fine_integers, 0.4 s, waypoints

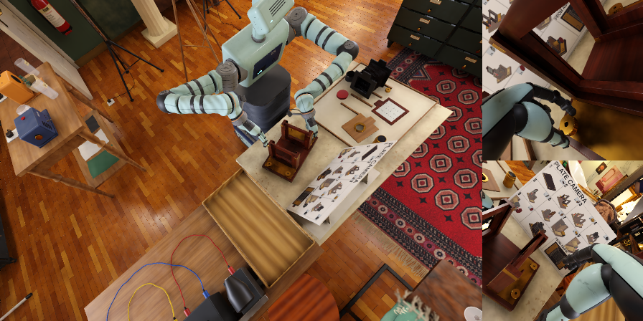R 458 -342 254, 0 0 -100, 99 17 0, 81, tips 13 -10 103, 18 89 104, 3 90 105. L 537 -84 43, 0 0 -100, -97 24 0, 4, tips -3 -29 104, 26 -54 105, 6 -38 58. Base. Camera 867 -563 1037, -43 12 -89, 63 75 -20
45830,-34206,25381,20205,24047,4,8060,1261,-1034,10330,1781,8899,10427,340,8963,10528,53737,-8408,4300,19348,-24730,8,420,-295,-2907,10434,2643,-5398,10535,553,-3775,5793,0,0,0

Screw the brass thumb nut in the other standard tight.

45823,-34197,25396,20206,24047,22,8060,1258,-1031,10331,1785,8896,10429,337,8961,10529,53722,-8418,4309,19341,-24735,8,1550,1391,-2143,10482,1185,-6226,10547,549,-3781,5770,5,18,1
